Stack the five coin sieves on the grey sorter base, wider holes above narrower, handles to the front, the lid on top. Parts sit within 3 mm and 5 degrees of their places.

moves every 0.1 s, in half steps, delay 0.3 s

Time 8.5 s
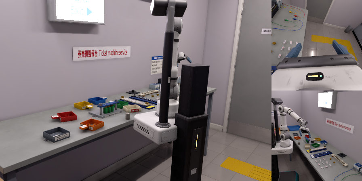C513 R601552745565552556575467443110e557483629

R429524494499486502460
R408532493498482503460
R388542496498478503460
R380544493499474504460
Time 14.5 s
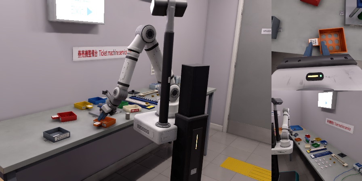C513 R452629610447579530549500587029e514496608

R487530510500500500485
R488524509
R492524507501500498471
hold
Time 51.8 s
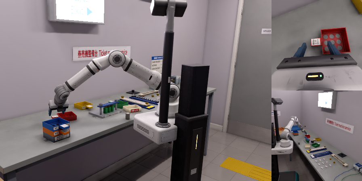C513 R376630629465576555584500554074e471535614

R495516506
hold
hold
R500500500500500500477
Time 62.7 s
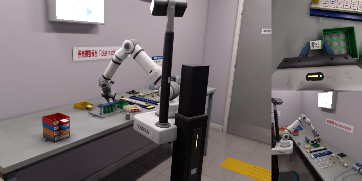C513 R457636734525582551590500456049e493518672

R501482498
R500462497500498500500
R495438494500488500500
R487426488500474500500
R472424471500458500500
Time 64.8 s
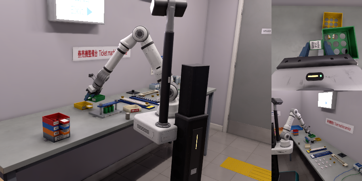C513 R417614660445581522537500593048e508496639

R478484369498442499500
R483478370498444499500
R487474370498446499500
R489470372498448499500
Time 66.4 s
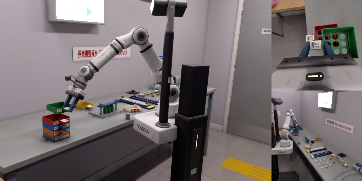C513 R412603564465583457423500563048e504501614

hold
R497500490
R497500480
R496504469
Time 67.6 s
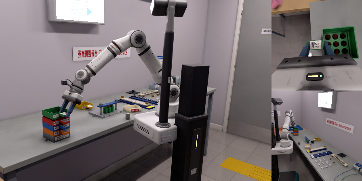C513 R410607555465583456422501563048e500504609

R502502501
hold
hold
R500500500500500500518
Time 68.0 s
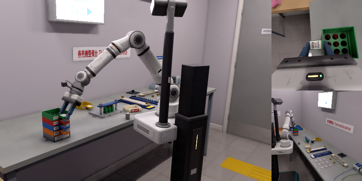C513 R410608555465583456422500563048e500505609

hold
hold
hold
hold
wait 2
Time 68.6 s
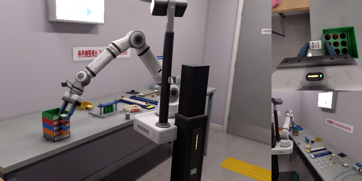C513 R410608555465583456422500563066e500505609

hold
R502484504
R506466509500502500500
R510448520499506502500
R511442536496512502500
R505448566496522502500
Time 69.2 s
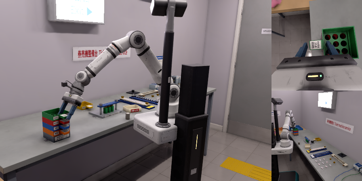C513 R410606555465583456422500563066e501503610

R500462593496530502462
R494482608498534503500
R491498613499536502500
R489510614500536500500
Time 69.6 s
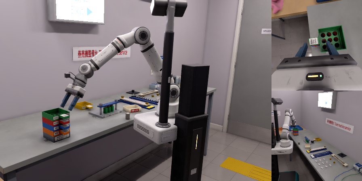C513 R412594568457581460432501574066e510496616

R489514614500536500500
R491518616500536503500
R492520614500536503500
R495522614502536501500
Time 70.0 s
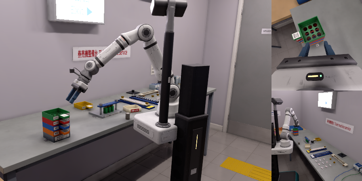C513 R409595592447580471454501589037e513494623

R495522614502534501500
R497524615502534504500
R498526616502534504500
R499526614500534503500
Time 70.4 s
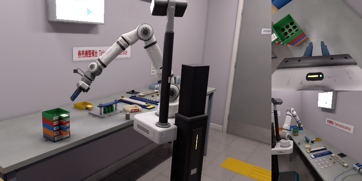C513 R407599613441579484475501597028e513494629

R502526614500534503500
R505528614502534504500
R508528613503534502500
R511528613502532504500
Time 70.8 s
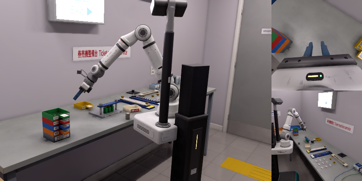C513 R406604637437578499499501600028e510495635

R512528614502532504500
R513530612502532504500
R515530611502532504500
R517530610502530504500
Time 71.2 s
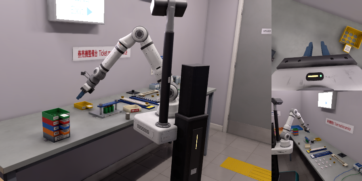C513 R407609660437577515523500597028e506498642

R520532610502530504500
R523534610502530504500
R524534605503528502500
R524532598503526502500
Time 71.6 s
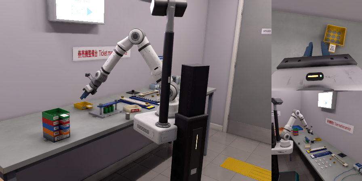C513 R410616687441574531546500589028e501502650

R522528587503524502500
R518522566503518502500
R512516544502512501500
R508506523
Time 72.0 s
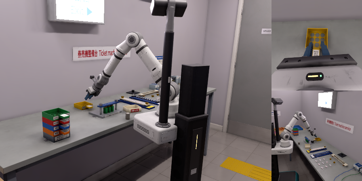C513 R414622705446573542561500580028e498508659

hold
hold
hold
hold
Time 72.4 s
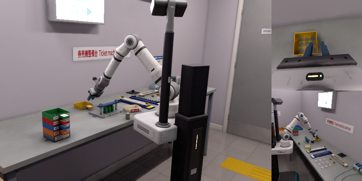C513 R416625714448572546566500575028e497510662

hold
R496508502
R492520504
R487532508
R484536511
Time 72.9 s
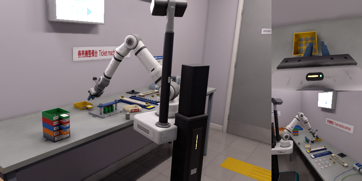C513 R415626714448572546566500575028e496510662

R485536514
R488532513499500502485
R491522508
R494514505
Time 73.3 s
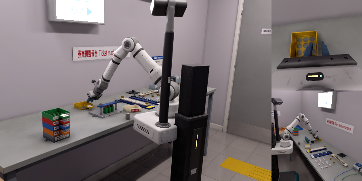C513 R412633716448572546566500575028e491516665

hold
hold
R500500500
R500500500500500500487
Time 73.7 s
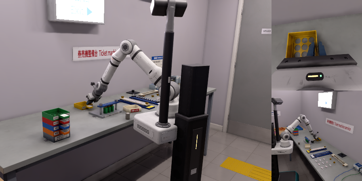C513 R411636717448572546566501575013e489519667

hold
hold
hold
hold
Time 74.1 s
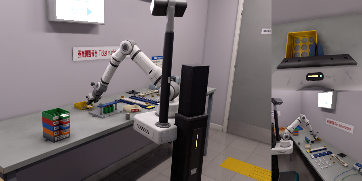C513 R411636717448572546566500575003e489519667

hold
R500482500
R501462498
R501440488502500501500
R501428476
R500428447
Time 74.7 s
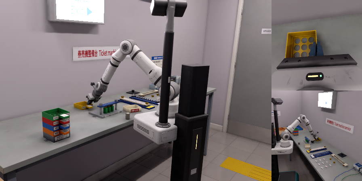C513 R411633717448572546566500575002e491517666

R498434419
R497448398
R497460390500498500500
R495468389
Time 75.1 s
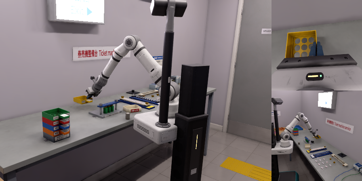C513 R411620710447571546566500575002e498507657

R495470389
R495472389
R495472389497498500500
R497472388
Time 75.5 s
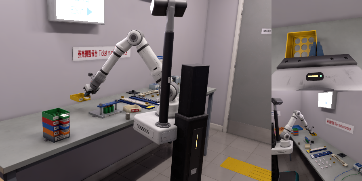C513 R411611684447571546566500575002e502501644

R497470388500498500500
R497472388
R497470390
R498470389499498502500
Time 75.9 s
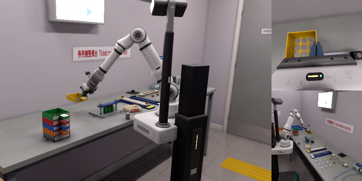C513 R411605661447571545565500576002e506497633

R498470389
R499472387497498500500
R499474387
R501476388
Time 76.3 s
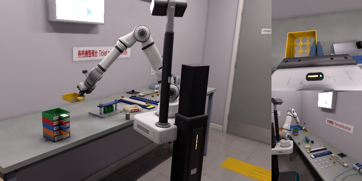C513 R411599637446571545564500577002e510496623

R501482388
R505490394498498499500
R505498404
R504504428
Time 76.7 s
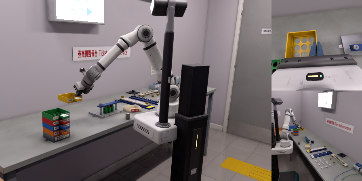C513 R412594614446571544564501577002e511496614

R502508451501498498500
R501506476
hold
hold
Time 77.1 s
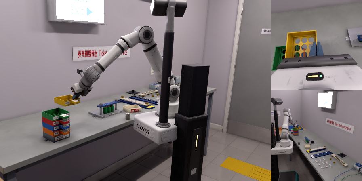C513 R413595599446572544563501577002e510498607

hold
R488498479
R476500455
R464504431
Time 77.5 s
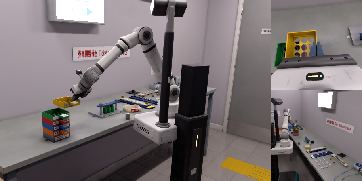C513 R413595597446572544563500578002e510499606

R462508424
R466510435
R476514455
R488514479
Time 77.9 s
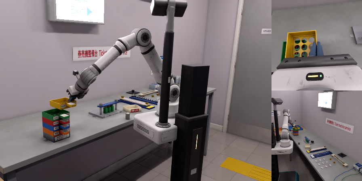C513 R407596584446572544563500578002e505504599

R496514492499500502500
R498510496
R498510499
R500506500
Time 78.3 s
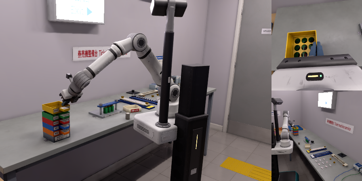C513 R404599578446572544563500578002e501509595

hold
hold
hold
R500500500500500500518
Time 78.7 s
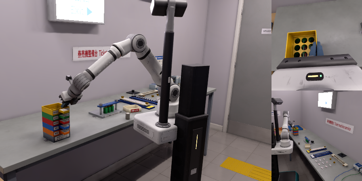C513 R404600578446572544563500578002e501509595

hold
hold
hold
hold
hold
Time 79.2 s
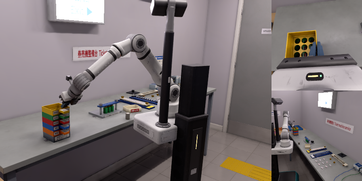C513 R403600578446572544563500578013e501509595

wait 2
R505482496
R509460494
R516438499
R518426513499498502500
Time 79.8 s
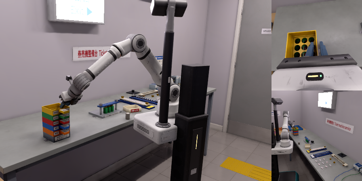C513 R404599578446572544563500578020e501509595

R518426549499500502500
R516434585498502499536
R513450610500506497500
R510466620500508497500
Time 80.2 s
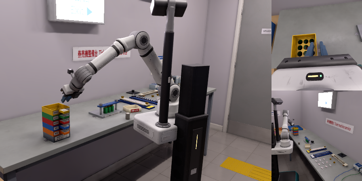C513 R407585581445572543562501578020e509502601

R509480624500510497500
R508488626500510497500
R509494624501512496500
R511496626501512496500
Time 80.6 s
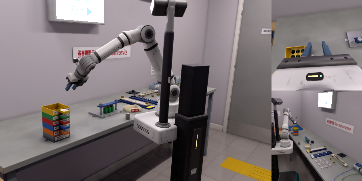C513 R409577605448573545566501575050e515495613

R514500625500512497500
R515502626501512498500
R517504625501512498500
R518504623498512499500
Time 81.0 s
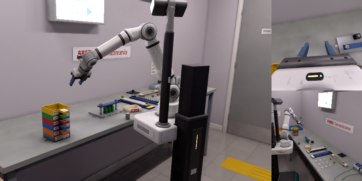C513 R410577629454574548571499570056e518492622

R519506624498512499500
R522508624498512499500
R523510622500512497500
R526510622500512497500
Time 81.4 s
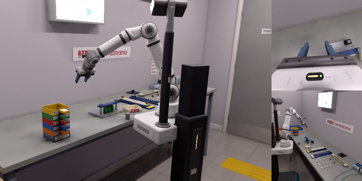C513 R414578658459575552578499563056e519491630

R526510622498510499500
R529512622500510500500
R532514621500512500500
R536516619500512500500
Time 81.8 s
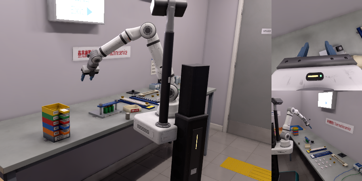C513 R418580681464576554582498557056e519491638

R536516619498510499500
R539518619498510499500
R540518617500510500500
R542520614500510500500
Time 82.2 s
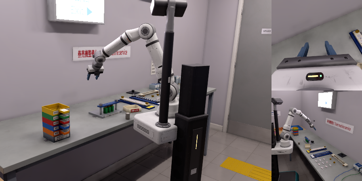C513 R424583706469577555586499551056e518493647

R545520614500510500500
R547524615500510500500
R549524614500510500500
R552526611500510500500
